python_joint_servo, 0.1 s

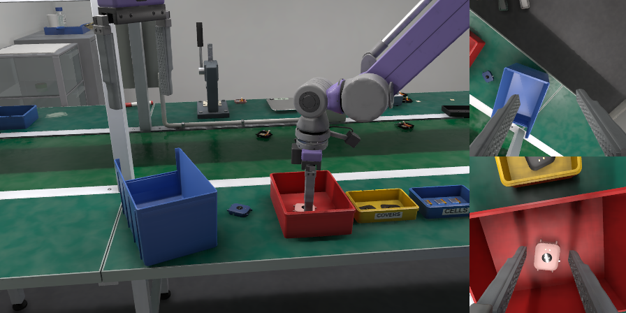R joints -12 25 133 -2 82 -18, 417 -76 777, 0 0 -100, -51 86 0, 59. L joints 10 19 74 2 82 -10, 505 269 1084, 0 0 -100, 0 100 0, 80. Torso joints 277. Camera 33 623 1236, 59 -70 -40, -77 -64 -2
right.servo_j([-0.212, 0.433, 2.327, -0.030, 1.432, -0.319])
right.gripper.move(0.059)
left.servo_j([0.180, 0.325, 1.298, 0.026, 1.428, -0.183])
left.gripper.move(0.080)
torso.move(0.277)

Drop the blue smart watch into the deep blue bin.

right.servo_j([-0.216, 0.399, 2.281, -0.030, 1.432, -0.302])
left.servo_j([0.181, 0.324, 1.299, 0.026, 1.428, -0.183])
